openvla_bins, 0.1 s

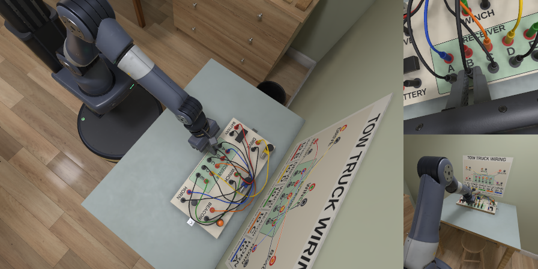R 45 56 796, 39 58 72, -60 75 -29, 10. Base. Camera 831, 7 -31 -95

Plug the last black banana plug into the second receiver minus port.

128 128 129 128 128 128 1 128 128 128
